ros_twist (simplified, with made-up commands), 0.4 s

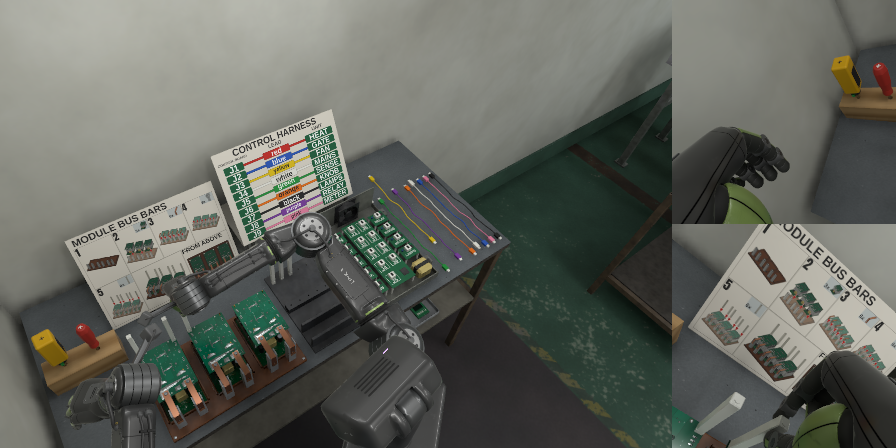R 584 -224 215, 0 1 -100, 77 -64 0, 0, tips 16 36 124, 16 57 126, 7 45 63, -10 43 56, -22 42 51. L 539 79 381, 0 0 -100, -99 -14 0, 65, tips 15 -6 124, 21 -87 125, 4 -87 125, -13 -87 122, -28 -90 109. Base. Camera 92 278 1339, 13 -62 -78, -96 -27 5

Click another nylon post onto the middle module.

right_twist: {linear: {x: -0.003, y: 0.001, z: -0.002}, angular: {x: -0.01, y: -0.02, z: 0.00}}
right_gripper: {position: 0.000}
right_thumb: {thumb_x: 0.000, thumb_y: 0.000, thumb_z: 0.000}
right_index: {index_x: 0.000, index_y: 0.000, index_z: 0.000}
right_middle: {middle_x: 0.000, middle_y: 0.000, middle_z: 0.000}
right_ring: {ring_x: 0.000, ring_y: 0.000, ring_z: 0.000}
right_little: {little_x: 0.000, little_y: 0.000, little_z: 0.000}
left_twist: {linear: {x: 0.000, y: 0.000, z: 0.000}, angular: {x: 0.00, y: 0.00, z: 0.00}}
left_gripper: {position: 0.066}
left_thumb: {thumb_x: 0.000, thumb_y: 0.000, thumb_z: 0.000}
left_index: {index_x: 0.000, index_y: 0.000, index_z: 0.000}
left_middle: {middle_x: 0.000, middle_y: 0.000, middle_z: 0.000}
left_ring: {ring_x: 0.000, ring_y: 0.000, ring_z: 0.000}
left_little: {little_x: 0.000, little_y: 0.000, little_z: 0.000}
cmd_vel: {linear: {x: 0.000, y: 0.000}, angular: {z: 0.000}}
